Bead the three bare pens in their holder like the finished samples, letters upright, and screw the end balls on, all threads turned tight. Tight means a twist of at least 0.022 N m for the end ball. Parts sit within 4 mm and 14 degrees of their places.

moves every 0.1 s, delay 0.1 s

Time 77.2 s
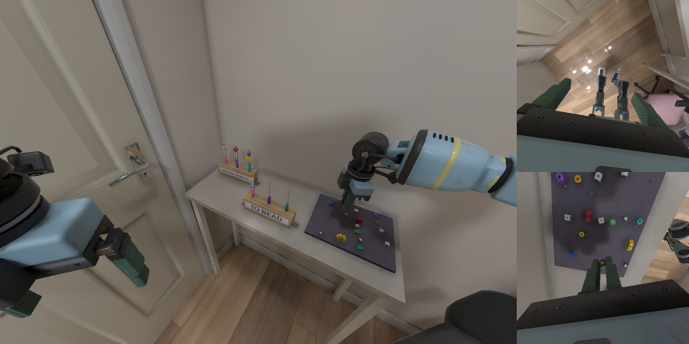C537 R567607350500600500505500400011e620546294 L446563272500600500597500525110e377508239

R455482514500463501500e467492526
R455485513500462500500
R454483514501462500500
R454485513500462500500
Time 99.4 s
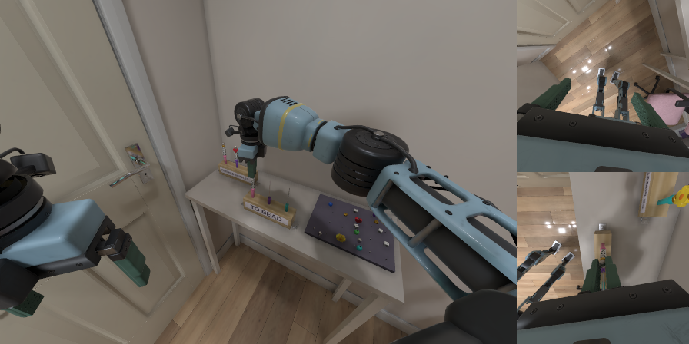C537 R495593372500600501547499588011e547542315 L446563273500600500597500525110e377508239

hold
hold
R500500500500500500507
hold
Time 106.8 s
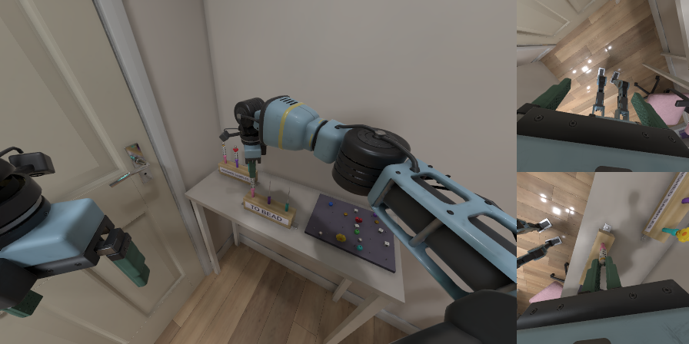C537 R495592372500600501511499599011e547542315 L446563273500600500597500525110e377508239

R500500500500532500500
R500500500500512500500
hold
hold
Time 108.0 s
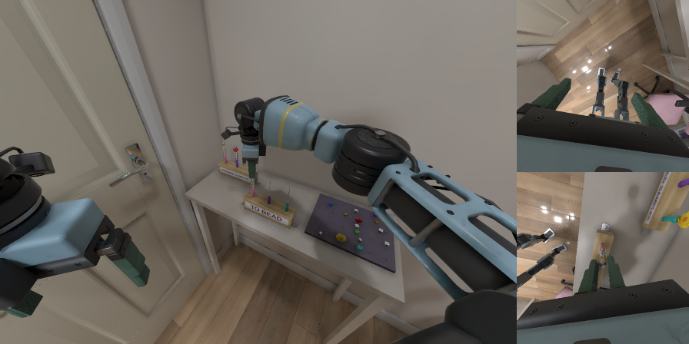C537 R496592372500600501477499597018e547542315 L446563273500600500597500525110e377508239

R500500500500443500500
R500500500500444500500
R500500501501444500500
R500500501501444500500
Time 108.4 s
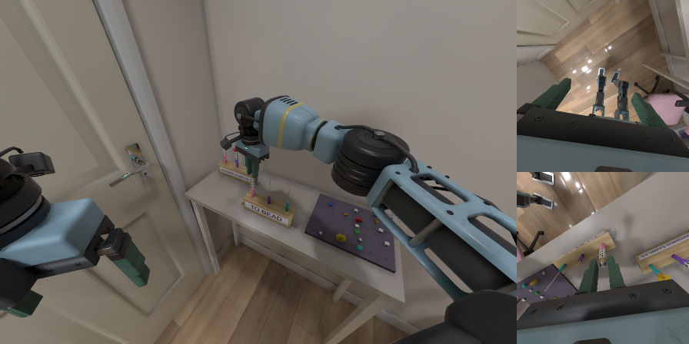C537 R495592372500600501418500557018e547542315 L446563273500600500597500525110e377508239

R500500500500444500500
R500500500500444500500
R500500500500444500500
R500500500500444500500
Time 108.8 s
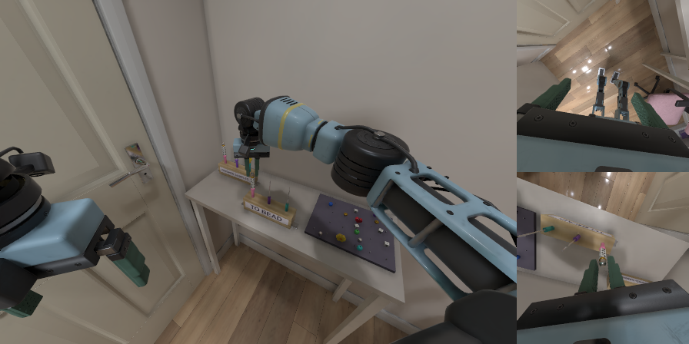C537 R495592372500600501403501477018e547542315 L446563273500600500597500525110e377508239

R500500500500444500500
R500500500500444500500
R500500500500444500500
R500501500500444500500
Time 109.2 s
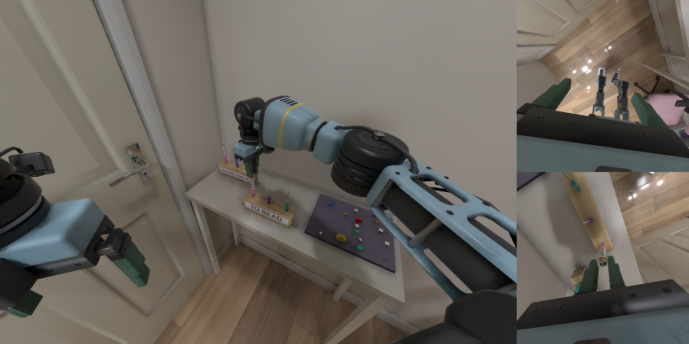C537 R495592372500600501451501413018e547542315 L446563273500600500597500525110e377508239

R500501500500443500500
R500500500500444500500
R500499500500444500500
R500500500500444500500
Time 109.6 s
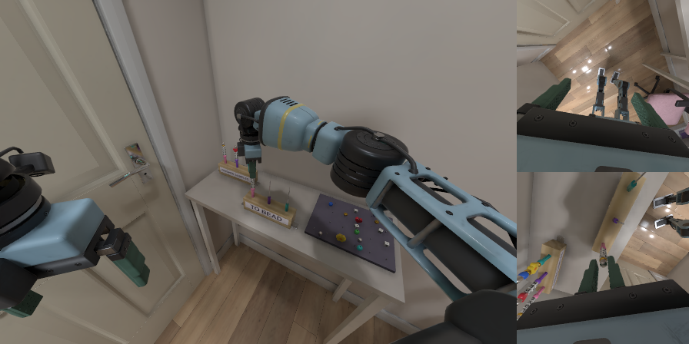C537 R495592372500600501532501405018e547543315 L446563273500600500597500525110e377508239

R500500500500444500500
R500500500500444500500
R500500500500443500500
R500500500500443500500
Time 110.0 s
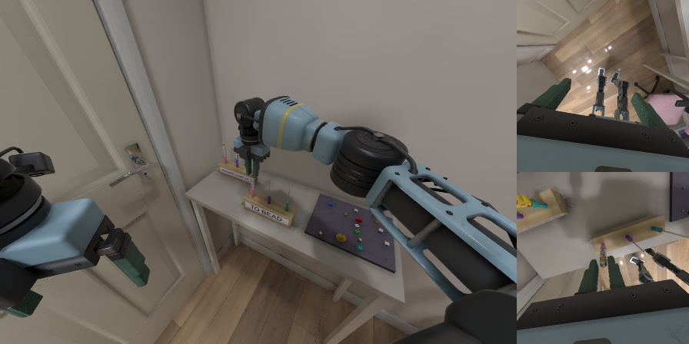C537 R495592372500600501592500460018e547543315 L446563273500600500597500525110e377508239

R500500500500444500500
R500500500500444500500
R500500500500448500500
R500500500500467500500
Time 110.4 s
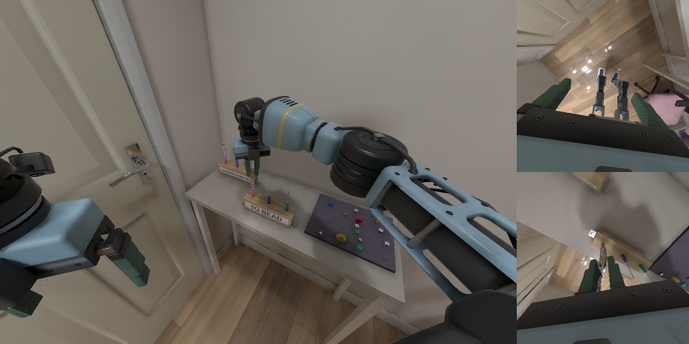C537 R495592372500600501591499541018e547543315 L446563273500600500597500525110e377508239

hold
hold
hold
R500500500500500500493
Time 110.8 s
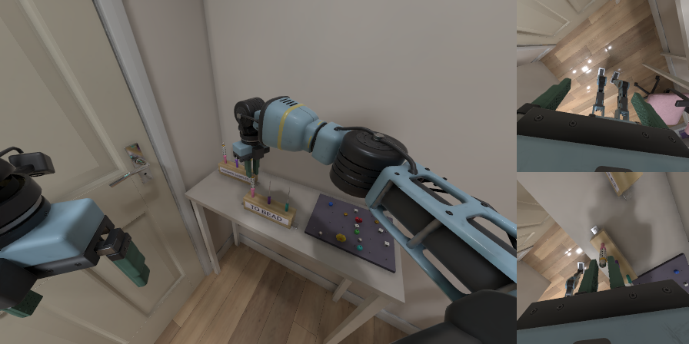C537 R495592372500600501582499558018e546543315 L446563273500600500597500525110e377508239

hold
R500500500500500500495
R500500500500500500496
hold
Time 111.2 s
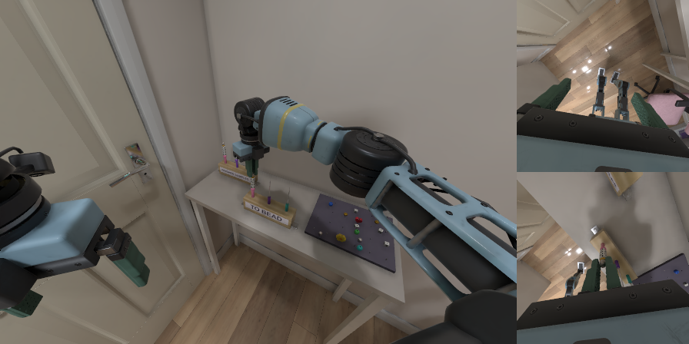C537 R495592372500600501581499558011e546543315 L446563273500600500597500525110e377508239

R500500500500500500496
R500500500500511500504
R500500500500531500500
R500500500500545500500
R500500500500550500500
